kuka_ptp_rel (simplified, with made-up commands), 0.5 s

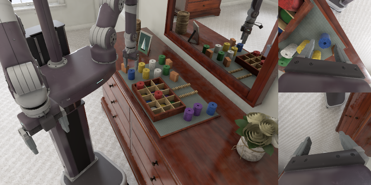R joints 16 -2 11 126 0 45 -16, 317 -261 362, 0 0 -100, 0 100 0, 94. L joints 106 37 29 115 -21 -1 21, -17 462 106, 1 -1 -100, -96 -26 -1, 66. Torso joints 949. Base. Camera 761 -384 877, -48 58 -65, 76 65 2

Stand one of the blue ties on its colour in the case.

R: PTP_REL {A1 -0.04, A2 -0.10, A3 -0.01, A4 0.09, A5 -0.01, A6 0.00, A7 0.05}
L: PTP_REL {A1 0.29, A2 0.41, A3 2.81, A4 -3.20, A5 -0.19, A6 -0.02, A7 -0.10}
